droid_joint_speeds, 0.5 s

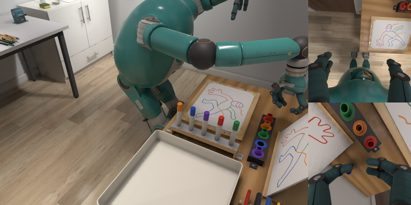R joints 114 59 -75 70 91 -87 -106, 661 -227 884, 13 0 -99, -80 59 -10, 27, tips 0 -23 130, 12 22 131, -12 21 131. L joints 140 45 -54 97 -58 115 6, 371 23 1128, 0 0 -100, 0 -100 0, 126, tips 0 75 145, 12 -74 147, -12 -74 147. Torso joints 365. Base. Camera 594 -1041 1424, -42 68 -60, 86 51 -1

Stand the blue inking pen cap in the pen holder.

[0.05, -0.45, 0.01, -0.83, -0.12, 0.12, -0.58, 0.78, 0.000, 0.000, 0.000, 0.000, 0.000, 0.000, 0.000, 0.000, 0.000, 0.00, 0.00, 0.00, 0.00, 0.00, 0.00, 0.00, 0.00, 0.000, 0.000, 0.000, 0.000, 0.000, 0.000, 0.000, 0.000, 0.000, 0.000, 0.000, 0.000, 0.000]
